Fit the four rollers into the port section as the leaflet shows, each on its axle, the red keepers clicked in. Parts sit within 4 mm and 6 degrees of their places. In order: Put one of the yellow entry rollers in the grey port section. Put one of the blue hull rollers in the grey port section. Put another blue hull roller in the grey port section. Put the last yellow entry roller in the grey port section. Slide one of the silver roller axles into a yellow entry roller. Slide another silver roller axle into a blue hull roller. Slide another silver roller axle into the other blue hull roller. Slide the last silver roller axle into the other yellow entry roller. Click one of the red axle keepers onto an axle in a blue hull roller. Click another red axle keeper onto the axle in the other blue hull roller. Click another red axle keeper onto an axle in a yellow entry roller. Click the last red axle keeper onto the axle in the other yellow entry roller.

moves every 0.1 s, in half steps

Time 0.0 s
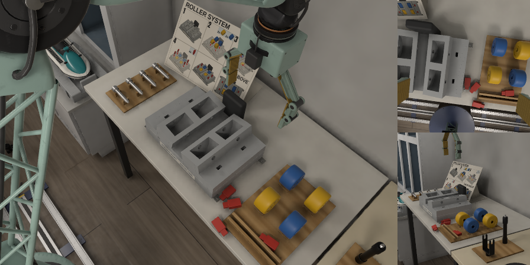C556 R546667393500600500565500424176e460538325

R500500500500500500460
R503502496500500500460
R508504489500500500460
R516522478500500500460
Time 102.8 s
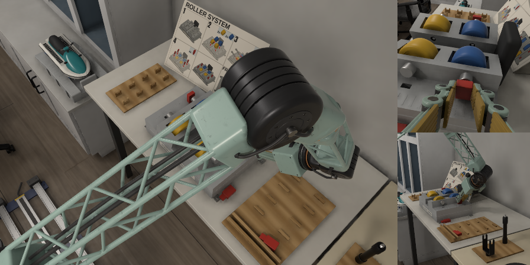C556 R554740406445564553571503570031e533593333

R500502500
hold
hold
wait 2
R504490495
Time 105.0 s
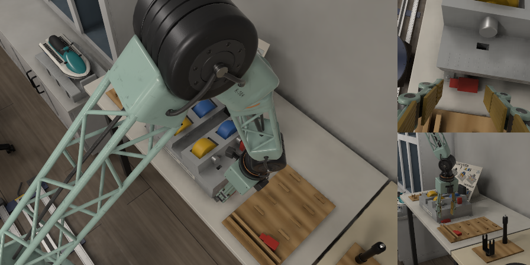C556 R538752371486598517575499567076e503564333

R501508502498500501500
R499516503496500502500
R496532506496498502500
R495540507496496502500
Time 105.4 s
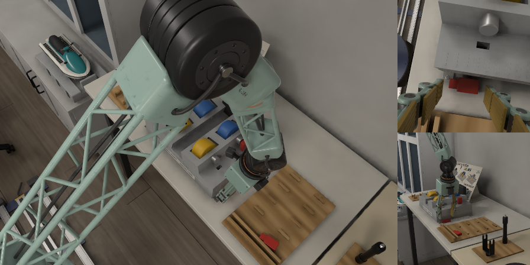C556 R537756372485598515574502567076e506567336

R495540507496498502500
R496530505
R496518502
R498512501
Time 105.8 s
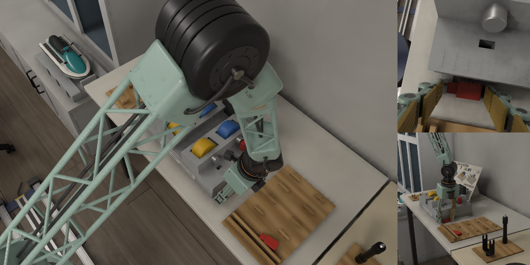C556 R536763373483598513573504568076e510572340

R498506501
hold
hold
R500498500500500500475
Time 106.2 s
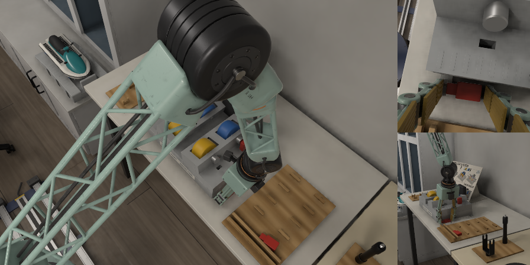C556 R536764373484598513574503568076e510572340

hold
R500500500
hold
hold
hold
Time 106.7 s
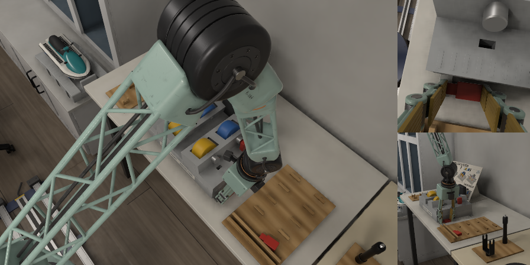C556 R536764373484598513574503568061e510572340

hold
hold
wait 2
R502488499
R505476497
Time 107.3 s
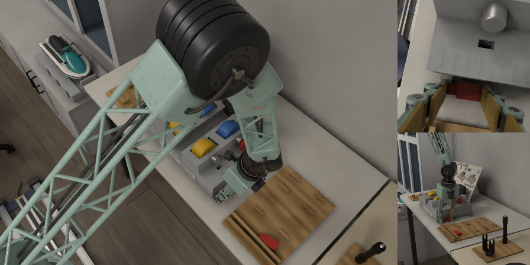C556 R536762373484598513573503568061e509572339

R520460492
R542454485
R577462474501502502500
R607476467502504499500
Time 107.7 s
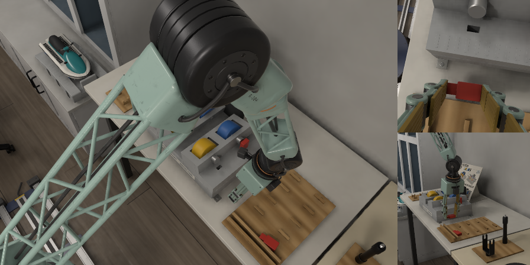C556 R549753369484598514574503567061e508568333

R625492463504504498500
R629500463
R621516465502504495500
R606526470
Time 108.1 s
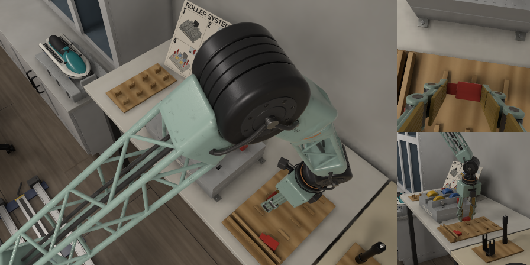C556 R575754361483597516576503565061e521576325

R573534480500502491500
R541538488
R516530496499502494500
R504520500
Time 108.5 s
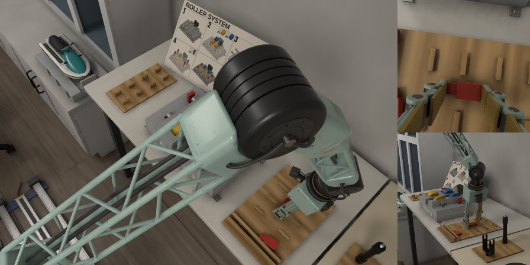C556 R583760359485598516576501565061e528583323

hold
hold
R500500500
hold
R500502500500500500514
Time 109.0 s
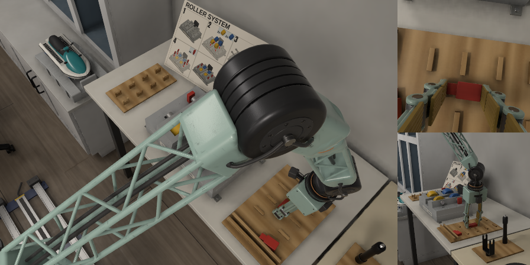C556 R583762359486598516576500565061e528584323

hold
R500500500
hold
hold
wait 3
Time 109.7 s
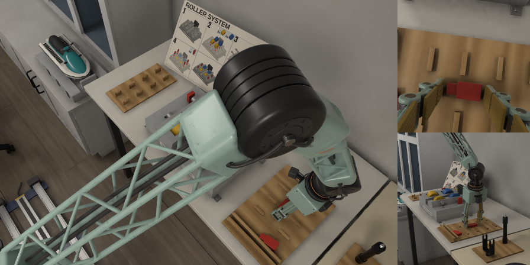C556 R583762359486598516576500565075e528584323

R500492500
R502482499498504501500
R504474498495516507500
R505472502488528515500
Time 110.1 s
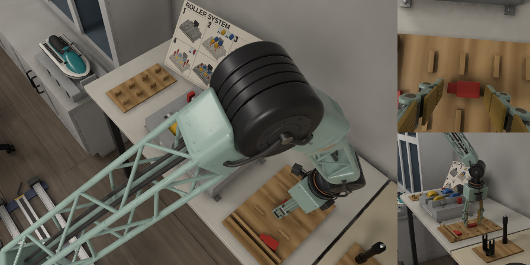C556 R584757359484598514581504558075e527582323

R508476507481540521500
R510482511476546524500
R511488512471550522500
R511490512467550519500
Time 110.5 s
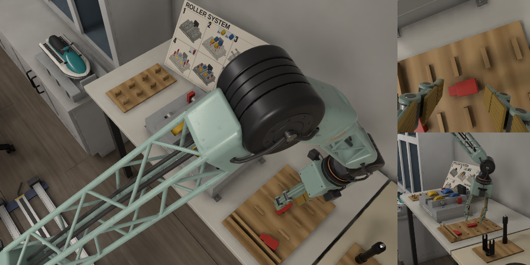C556 R586753361473596504594526523075e530587328

R512490514464552517471
R514492515460552514500
R514494518455552509500
R513496516451552505500
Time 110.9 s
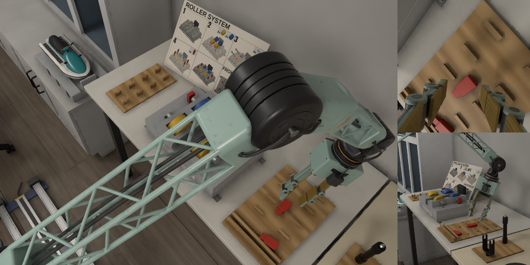C556 R589751364463592488591533476055e534598336

R513498516449552501500
R513500516449550497500
R510502515450548494500
R506508512453542492500
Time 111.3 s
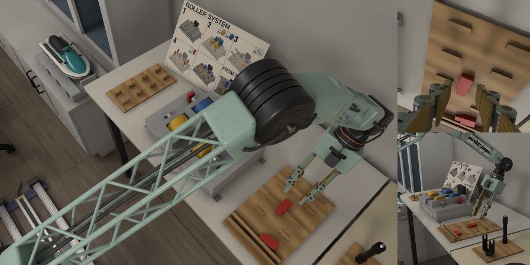C556 R591750367458586471574514434046e538612347

R504512507462532492500
R499508503475520495500
R499506498487510496500
hold
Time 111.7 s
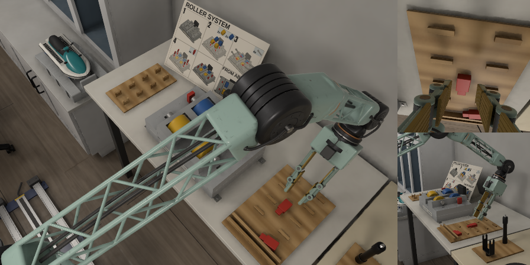C556 R592752368457582463565500424046e540619352

hold
hold
hold
R496506497
R490514494
